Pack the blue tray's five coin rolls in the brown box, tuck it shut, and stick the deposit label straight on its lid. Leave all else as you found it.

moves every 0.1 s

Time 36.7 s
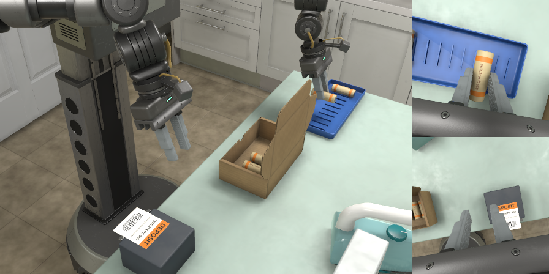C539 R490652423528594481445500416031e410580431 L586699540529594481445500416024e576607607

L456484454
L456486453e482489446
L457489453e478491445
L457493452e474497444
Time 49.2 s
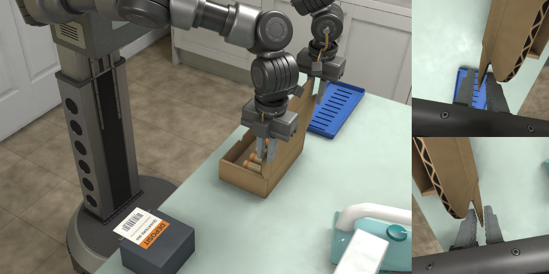C539 R536679451500600500584500446007e476590461 L572679507500600500416500554011e553589564

hold
hold
hold
R499498501500502500500 L499499500500499500500
R497498503500510500500 L497499501500490500500
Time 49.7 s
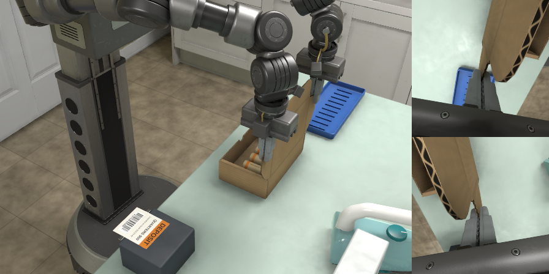C539 R536679451500600500583500445002e476590461 L572679507500600500416500554002e553589565

R495498505500520500500 L494499503500480500500
R494498508500528500500 L491499503500472499500
R493499510500533499500 L488499503499467499500
R493499512500535499500 L487499502499464499500
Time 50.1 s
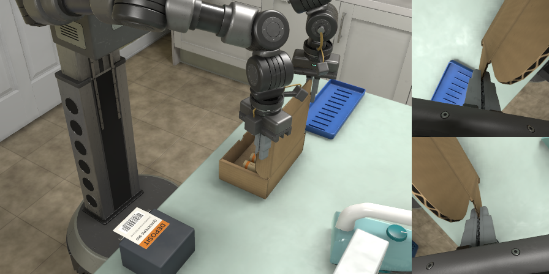C539 R534679452500600500564500423002e473591458 L570679508500600500404500528002e555590567

R494499513500536498500 L486499501498464499500
R494499514500536497500 L486500500497464499500
R495500514499536496500e491502490 L485500499496464498500e504501505
R496501515500535495500e491501491 L485501498495464497500e502498504
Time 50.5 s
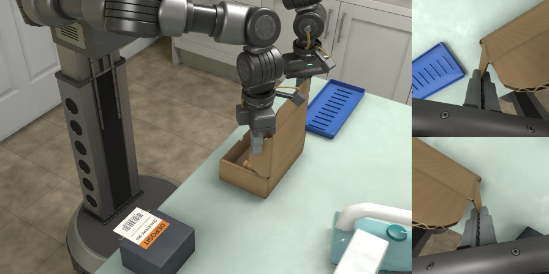C539 R531680458504600497513497401002e470592453 L564680509504600498404503472002e558592569

R496501516499535493500 L485501498494465496500e502499503
R496502516499534491500 L484503498492466495500e504503504
R496504516499533489500 L484504498490467494500e502499503
R495506515498528486500 L485506499488472492500e500498501
